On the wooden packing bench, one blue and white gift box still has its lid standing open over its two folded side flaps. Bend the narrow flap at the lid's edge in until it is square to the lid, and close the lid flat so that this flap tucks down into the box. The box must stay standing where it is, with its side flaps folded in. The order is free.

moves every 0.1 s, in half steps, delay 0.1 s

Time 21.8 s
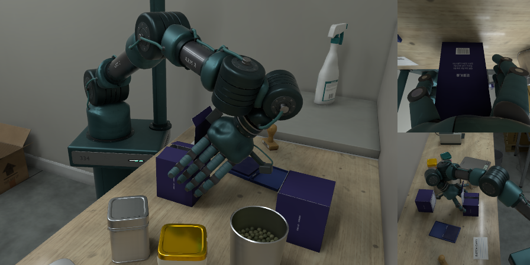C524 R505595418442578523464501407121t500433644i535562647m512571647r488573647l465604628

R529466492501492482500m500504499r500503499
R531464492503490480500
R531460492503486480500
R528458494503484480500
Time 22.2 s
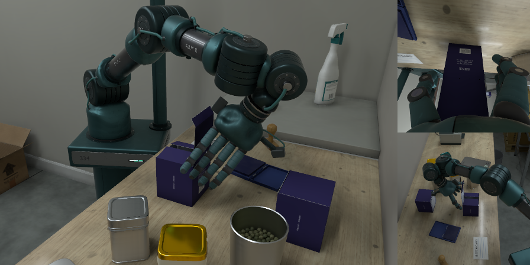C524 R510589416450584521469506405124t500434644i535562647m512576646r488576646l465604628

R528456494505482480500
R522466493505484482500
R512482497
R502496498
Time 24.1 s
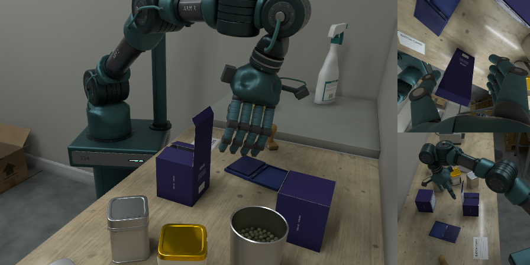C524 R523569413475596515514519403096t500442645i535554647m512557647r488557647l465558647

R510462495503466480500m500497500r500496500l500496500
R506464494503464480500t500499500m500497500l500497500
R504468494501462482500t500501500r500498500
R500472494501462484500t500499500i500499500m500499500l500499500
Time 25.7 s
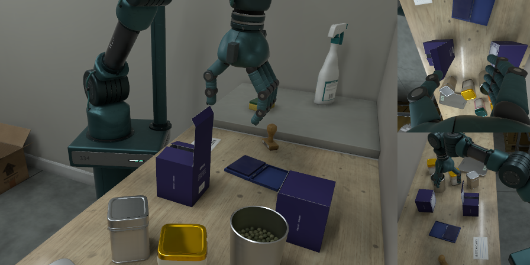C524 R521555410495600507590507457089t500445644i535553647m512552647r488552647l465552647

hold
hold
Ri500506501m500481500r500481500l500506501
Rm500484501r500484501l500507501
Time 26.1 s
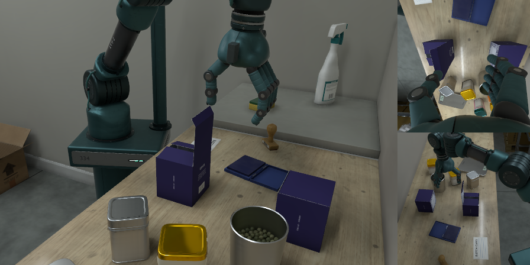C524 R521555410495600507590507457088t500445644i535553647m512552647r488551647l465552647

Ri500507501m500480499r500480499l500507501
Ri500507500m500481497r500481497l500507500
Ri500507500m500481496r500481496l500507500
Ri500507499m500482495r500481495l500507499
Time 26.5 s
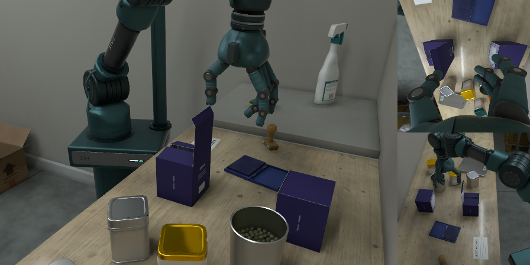C524 R521555410495600507590507457064t500445644i535562648m512527645r488526645l465562648

Ri500507499m500482493r500482493l500507499
Ri500507499m500483492r500483492l500507499
Ri500506499m500484492r500484491l500506499
Ri500506499m500486494r500486493l500506499
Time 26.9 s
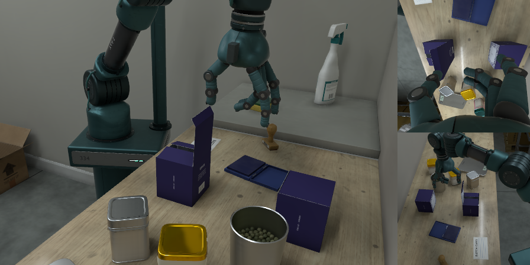C524 R521555410495600507590507457042t500445644i535571647m512505637r488505637l465571647

Ri500505499m500488494r500488494l500505499
Rm500490495r500491496
hold
R494504504
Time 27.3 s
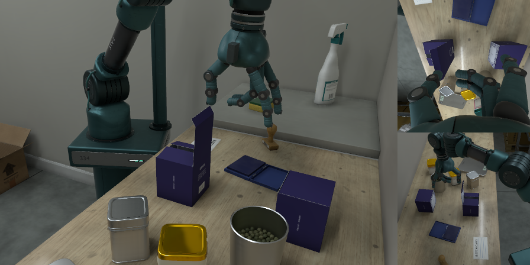C524 R521555410495600507590507457028t500445644i535577645m512491631r488491631l465577645

R482514507
R477522509498500502500
R482524507
R490518505
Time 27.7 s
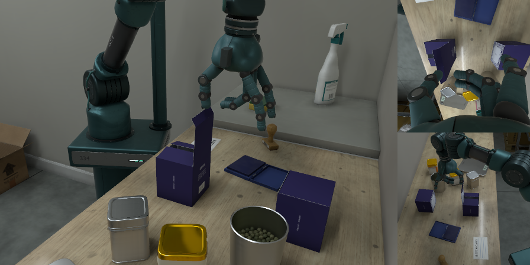C524 R517559412495600506590507457025t500446644i535577645m512489629r488489630l465577645

R496512504
R494510506
R486506507498500500500
R475506511
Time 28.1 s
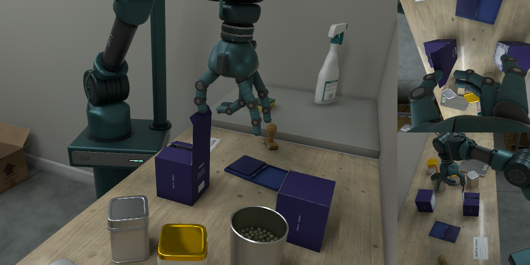C524 R516561413494600506590508457025t500446644i535577645m512489629r488489630l465577645

R469506516498500502500
R465512518498500502500
R467514518
R471512512
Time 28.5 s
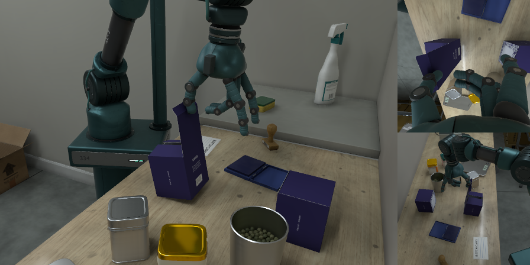C524 R510563416494600504590507457026t500445644i535577645m512489629r488489630l465577645

R486506507
hold
hold
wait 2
R510502495
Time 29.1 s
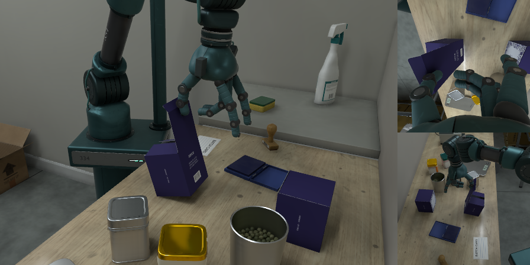C524 R507564417494600504590507457026t500445644i535577645m512489629r488489630l465577645

R523504489
R535508482
R541508480
R543504481
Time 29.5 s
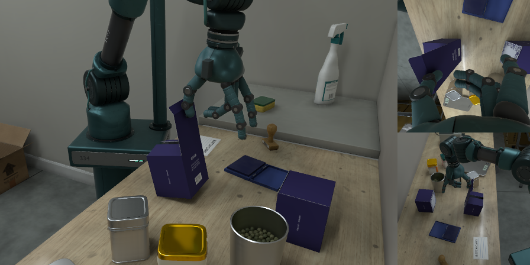C524 R511565415494600504590507457026t500445644i535577645m512489629r488489630l465577645

R539500482
R529496486502500498500
R521494489
R512486493
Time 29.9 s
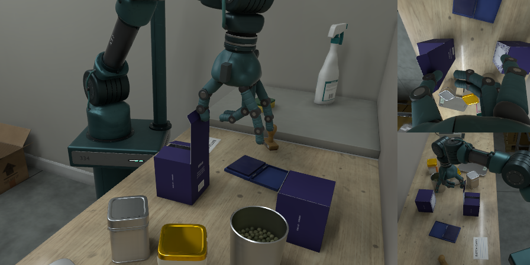C524 R519565412494600505590507457026t500445644i535577645m512489629r488489630l465577645

R508478496
R500472500502500498500
R494470502
R486476505
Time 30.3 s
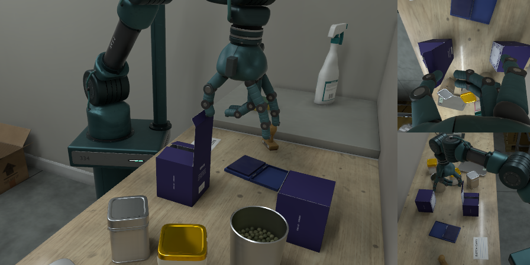C524 R520561411495600505590507457026t500445644i535577645m512489629r488489630l465577645

R481484509
R481494509
R488500505
R494504504
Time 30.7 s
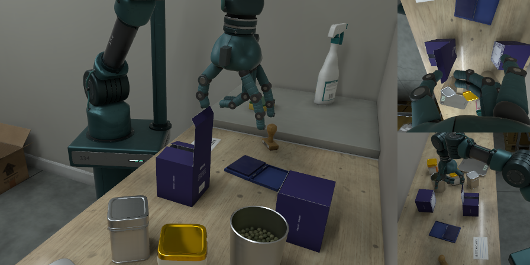C524 R517557412495600506590507457026t500445644i535577645m512489629r488489630l465577645

R498502502500500500500
hold
hold
R498506500
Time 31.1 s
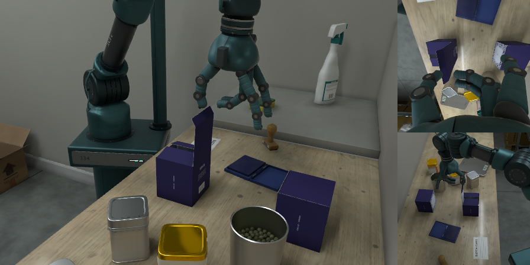C524 R516558412495600506590507457026t500445644i535577645m512489629r488489630l465577645

R498514500
R498514502
R500510502
R500504500498500500500
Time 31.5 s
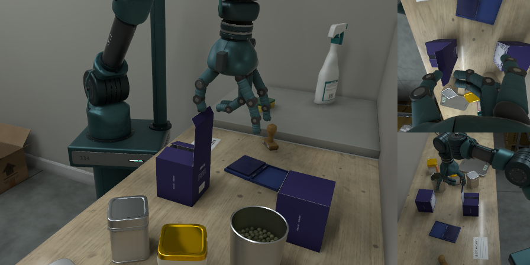C524 R516560413495600506590507457026t500445644i535577645m512489629r488489630l465577645

R498502500
R492502504
R484504507500500502500
R479506511498500502500
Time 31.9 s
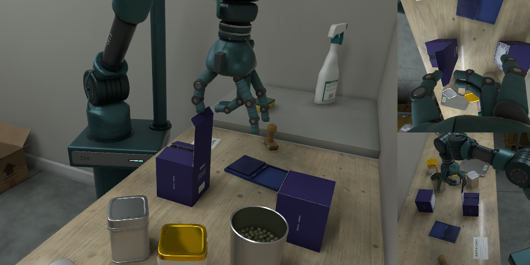C524 R514561413494600505590507457026t500445644i535577645m512489629r488489630l465577645

R477508513
R475508513
R477508511498498500500
R486506507
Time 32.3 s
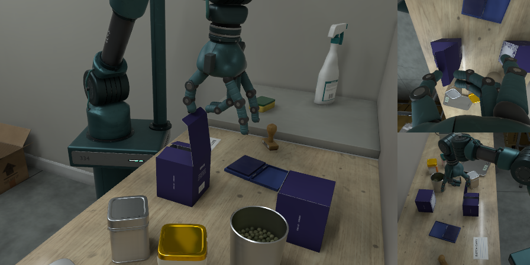C524 R510562415494600504590507457026t500445644i535577645m512489629r488489630l465577645

hold
hold
hold
R492504504
R481510509500502500500
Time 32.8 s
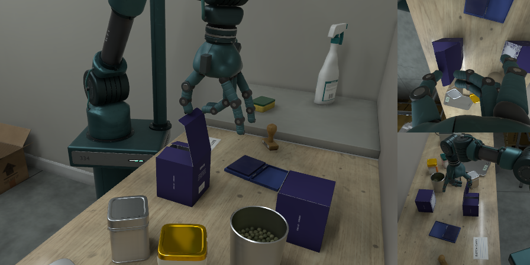C524 R509562416494600503590507458026t500445644i535577645m512489629r488489630l465577645

R469518514
R463526518
R463532518
R467534516
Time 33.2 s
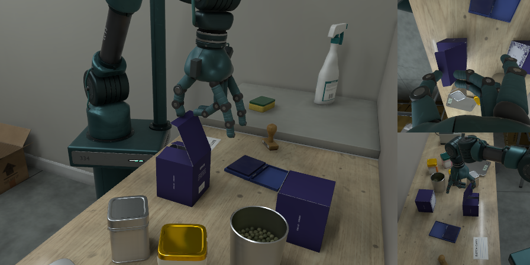C524 R503566419494600504590507457026t500445644i535577645m512489629r488489630l465577645

R469538514
R471542514
R475544513
R479546509
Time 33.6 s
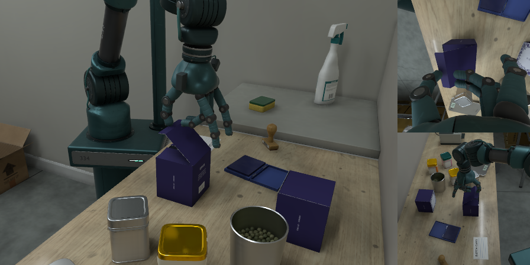C524 R497574422494600504590507457026t500445644i535577645m512489629r488489630l465577645

R484550507
R488550505
R492542504
R496532502
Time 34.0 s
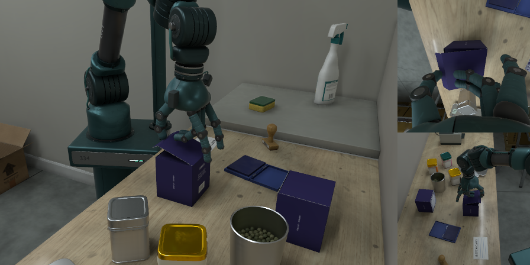C524 R494583423494600504590507457026t500445644i535577645m512489629r488489630l465577645

R494518504
R490508505
R488500505
R490498505
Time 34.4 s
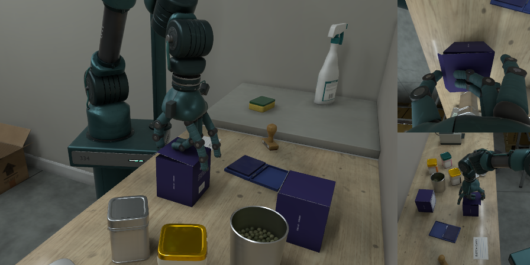C524 R492588424494600504590507457026t500445644i535577645m512489629r488489630l465577645

R494498504
hold
hold
R500504500
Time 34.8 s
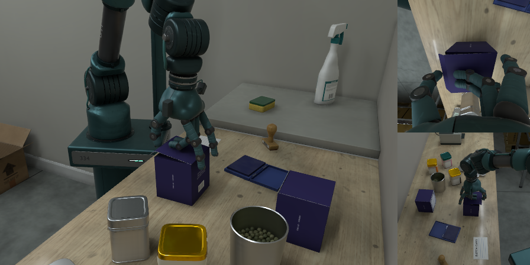C524 R491587425494600503590507457026t500445644i535577645m512489629r488489630l465577645

hold
R500504500
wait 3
Ri500497500m500498497r500497495l500497500
Rr500495493
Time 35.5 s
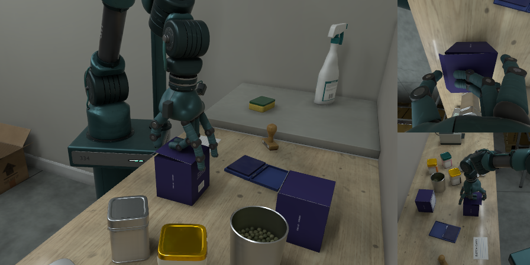C524 R491588425494600504590507457026t500445644i535577645m512489629r488489629l465577645

Ri500497500r500496494l500496500
Ri500495500m500499498r500499499l500494500
Ri500494501m500499499r500501502l500494501
Ri500493501r500502503l500495501
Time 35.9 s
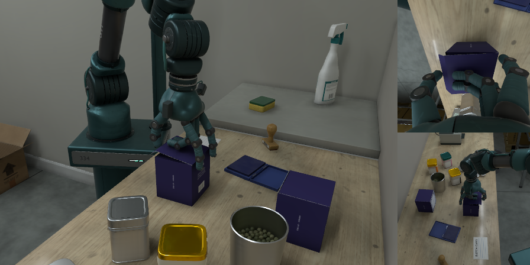C524 R491588425494600504590507457023t500445644i535572646m512487626r488485623l465571646

hold
Rl500495500
Ri500497500l500494501
Ri500496500l500493501
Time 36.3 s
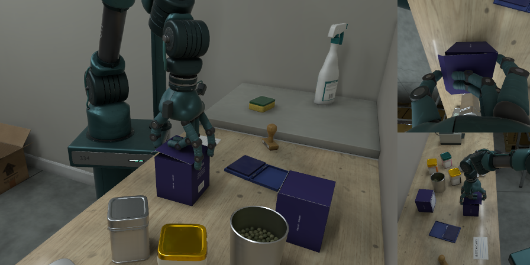C524 R491588425494600503590507457024t500445644i535567646m512487626r488486626l465567646

Ri500496500l500493501
hold
Ri500498501r500501501l500495501
Ri500500501r500502502l500497502
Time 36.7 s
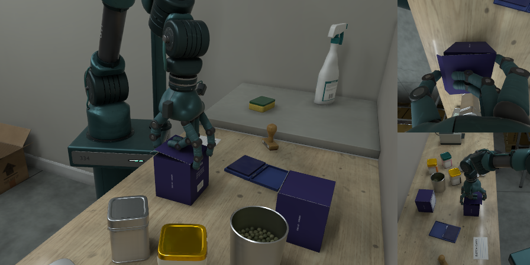C524 R491588425494600503590507457025t500443644i535564646m512486626r488486626l465564646

Ri500490500m500496492r500495492l500490500
Ri500487501r500494491l500487501
Ri500490501m500496492
Rt500504501i500497501l500494501
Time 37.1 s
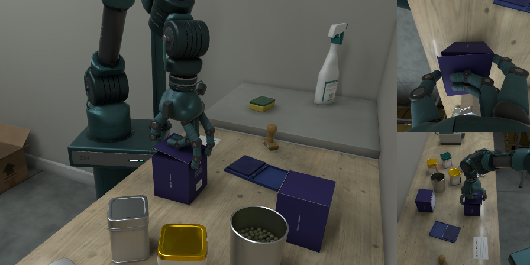C524 R491588425494600503590507457021t500443644i535556647m512483619r488482619l465556647

Rl500496500
Rt500506500i500496501l500495500
Rt500506499i500496500l500495500
hold
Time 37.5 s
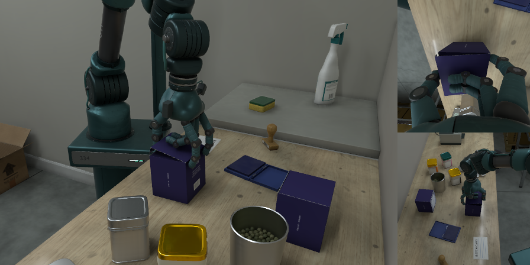C524 R491588425494600504590507457019t500444645i535554648m512482616r488481617l465553647

hold
hold
hold
R504500498
